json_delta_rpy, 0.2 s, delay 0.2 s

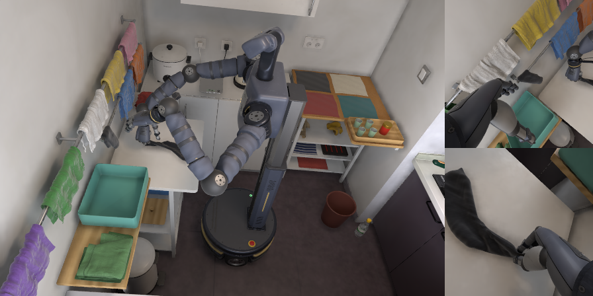R 606 -53 35, -1 -43 -91, 2 90 -43, 0, tips 12 40 125, 17 52 126, 7 45 63, -10 43 56, -22 42 51. L 525 279 442, 8 -2 -100, -94 32 -8, 96, tips 15 12 123, 21 -106 124, 4 -106 125, -13 -107 122, -28 -103 103. Base. Camera 257 1202 1370, -4 -69 -73, -99 -4 9

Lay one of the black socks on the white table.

{"right": {"position": {"x": 0.1, "y": 6.0, "z": -0.8}, "rotation": {"roll": -1.1, "pitch": 0.2, "yaw": 0.0}}}
